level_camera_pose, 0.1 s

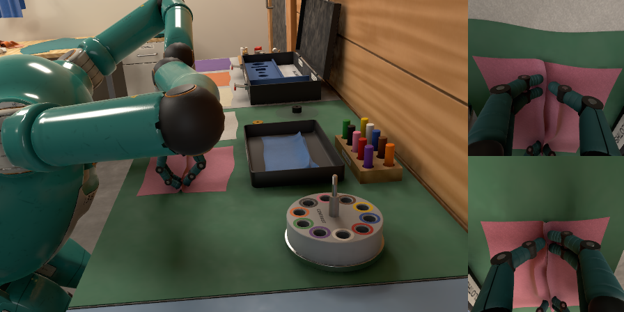R -143 420 836, -2 100 1, -100 -2 -1, 3, tips 0 -9 141, 12 10 143, -12 11 144. L -146 419 1015, -1 100 0, 100 1 1, 7, tips 0 12 142, 12 -12 144, -12 -12 144. Base. Camera 433, -3 40 92, 100 7 0
R464605459498600501400498499003t500500500i500500500m500500500 L464605504499600500600501501007t500500500i500500500m500500500 B500500500

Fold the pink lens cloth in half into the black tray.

R464606459498600501400498499019t500489504i500509503m500509503 L464606504499600500600501502020t500509503i500493502m500493502
